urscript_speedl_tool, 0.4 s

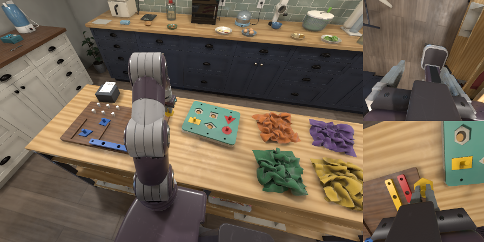R -72 616 574, 6 98 20, 95 0 -30, 15. L -416 566 -226, 0 100 0, 21 0 98, 94. Base. Head -78 51. Camera 752, 0 78 62, 100 0 0

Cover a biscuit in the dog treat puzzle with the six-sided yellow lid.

speedl(in_tool([0.149, 0.174, 0.043, -0.01, 0.00, 0.05]), a=5) # right
rq_move(235) # right
speedl(in_tool([0.000, 0.000, 0.000, 0.00, 0.00, 0.00]), a=5) # left
rq_move(0) # left
set_base([0.000, 0.000, 0.000])
set_head([0.00, 0.00])
